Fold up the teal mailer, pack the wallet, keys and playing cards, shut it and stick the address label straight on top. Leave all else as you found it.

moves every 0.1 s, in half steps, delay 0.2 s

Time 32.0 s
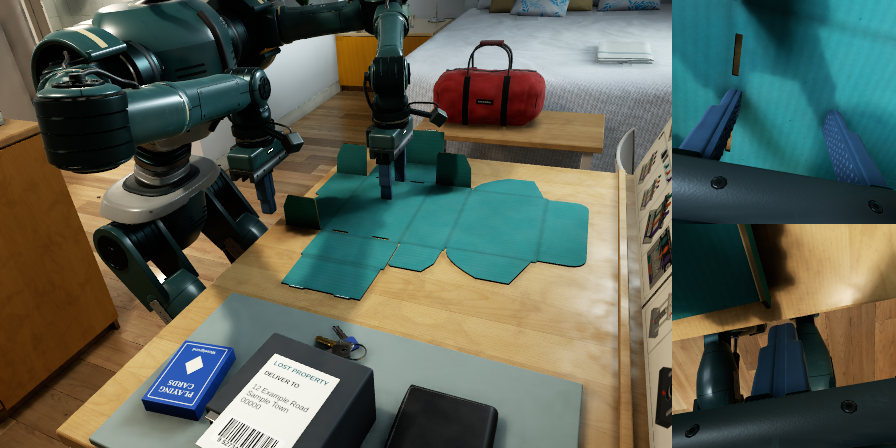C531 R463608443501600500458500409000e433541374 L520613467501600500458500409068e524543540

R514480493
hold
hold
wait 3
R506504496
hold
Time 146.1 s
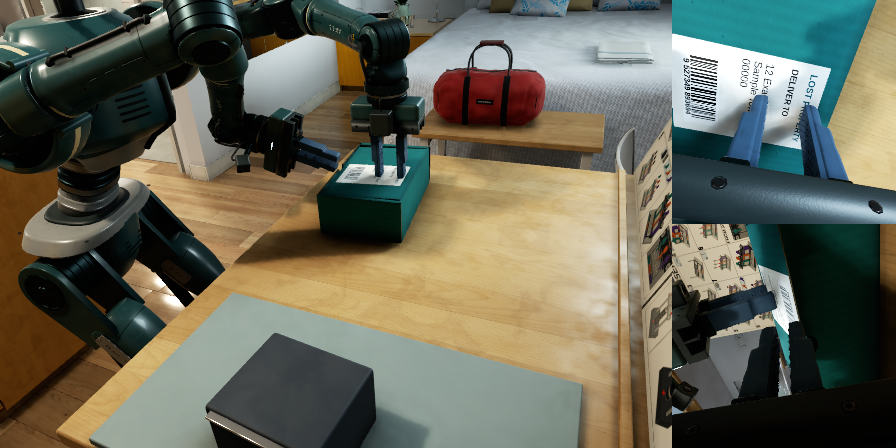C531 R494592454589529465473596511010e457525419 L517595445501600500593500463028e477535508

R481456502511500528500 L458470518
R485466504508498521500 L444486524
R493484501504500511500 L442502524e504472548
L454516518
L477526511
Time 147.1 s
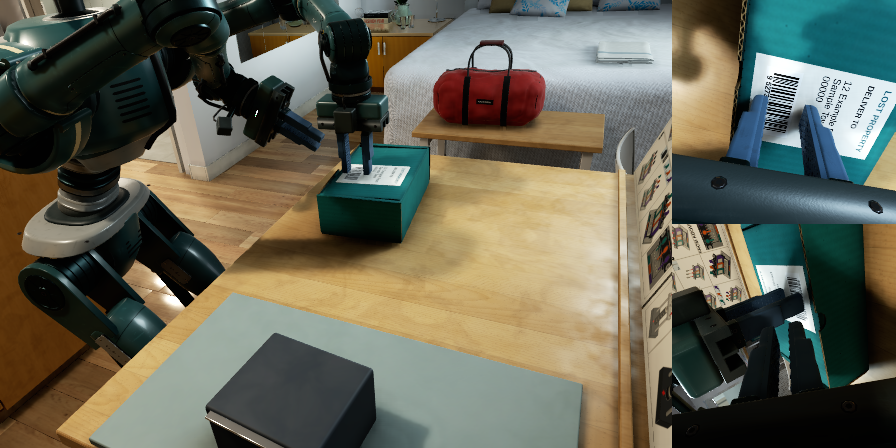C531 R488583456580550468453586519010e453517409 L503595450500600500593500463028e478529520

hold
hold
R500490500503500508517 L505468509
R497478501507500519533 L510434520501500503509
R496472500509500522500 L521432543
R497472501508500521537 L532456568500500500513
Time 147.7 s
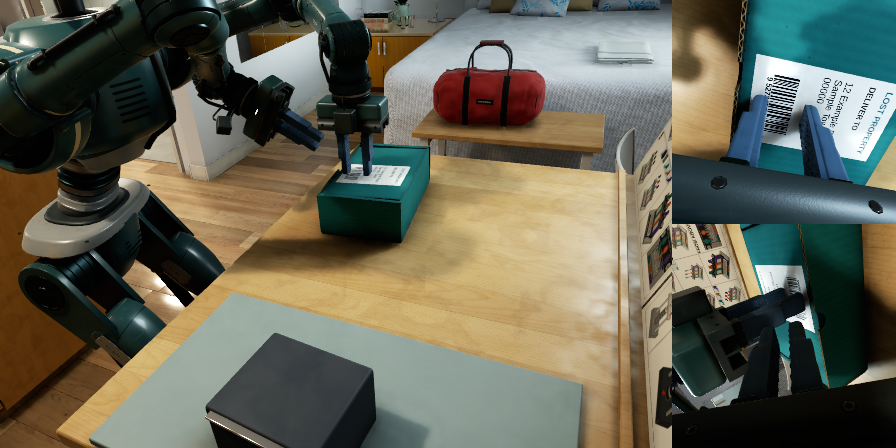C531 R488582456579552469452585519014e452517408 L503593451500600500593500463028e478528521

R499474502508500521500 L538472582
R499474502508498520500 L538476587500500500508
R498484499506500512500 L539478585
L540478583502500501508e491492556
L539480585e489490552
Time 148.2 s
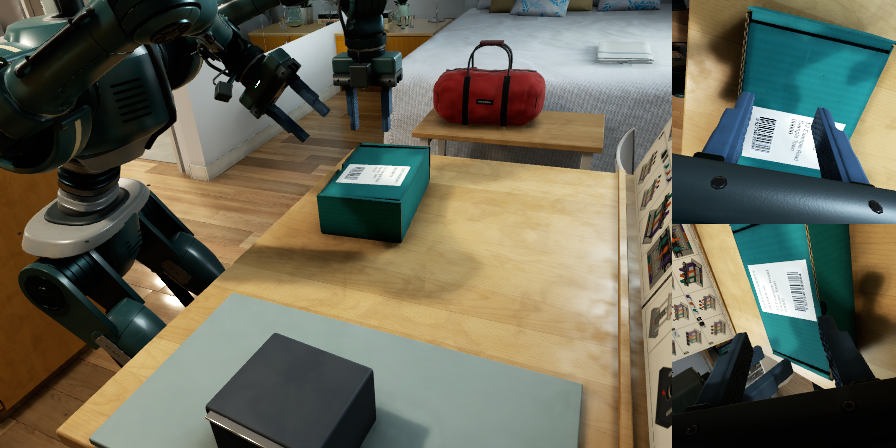C531 R487576456568568473437573525055e449514399 L510582467500600500593500463049e478523536

R500500500500500500500 L536482579
L523488549
hold
L500500500
hold
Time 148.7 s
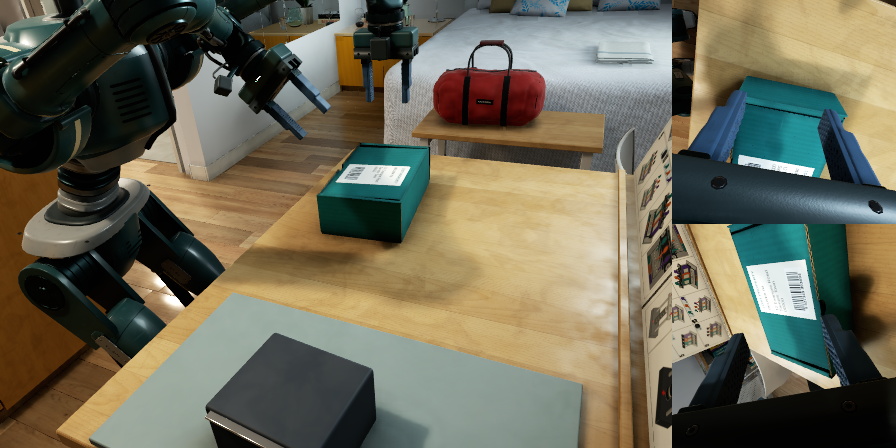C531 R487574456566571474434571526060e448514398 L521576489500600500593500463061e476522549

hold
hold
hold
hold
hold
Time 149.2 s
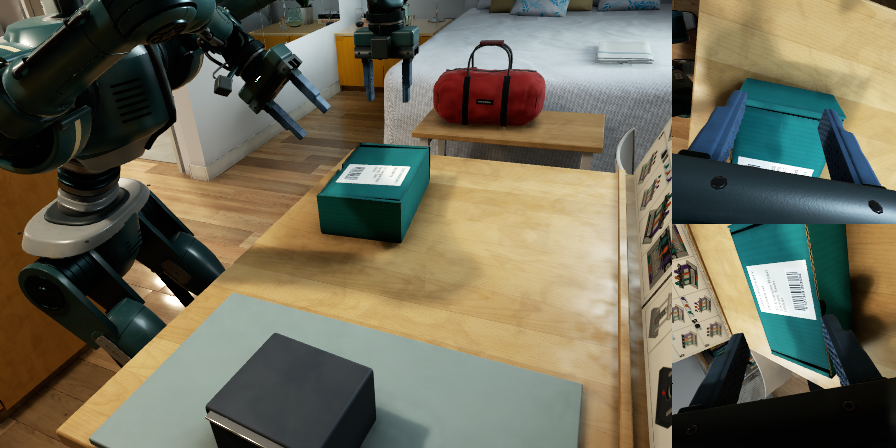C531 R487574456566571474434571526060e448514398 L521576489500600500593500463061e476522549

hold
hold
hold
hold
hold
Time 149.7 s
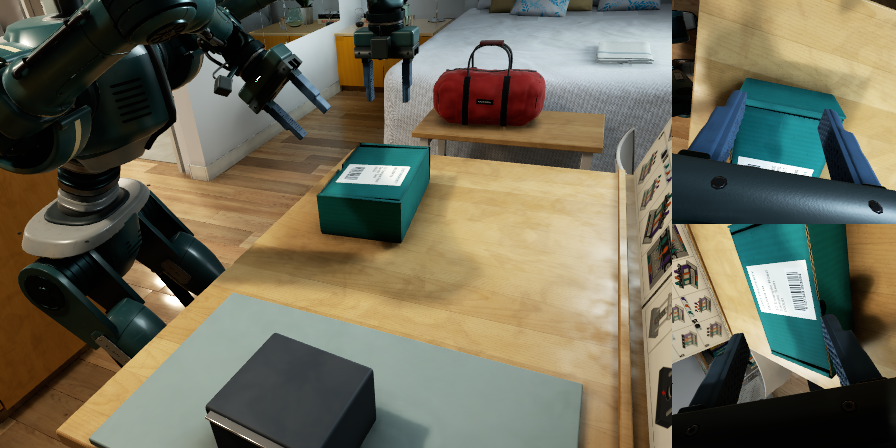C531 R487574456566571474434571526060e448514398 L521576489500600500593500463061e476522549

done
